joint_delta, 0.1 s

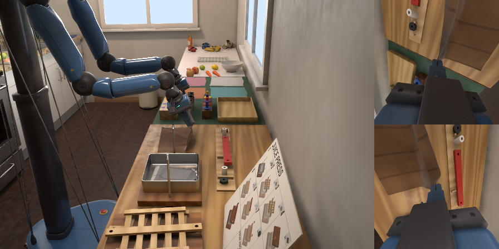R joints -7 15 81 8 -71 -87, 614 -123 140, 40 18 -90, 91 0 41, 2. L joints -11 14 83 0 -73 -76, 602 113 141, 40 -7 -91, -92 -6 -39, 2. Torso joints 842. Base. Camera 649 -1468 709, -3 92 -40, 100 2 -3

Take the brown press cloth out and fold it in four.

R494448541491552494498 L490447540486553513498 B500500500
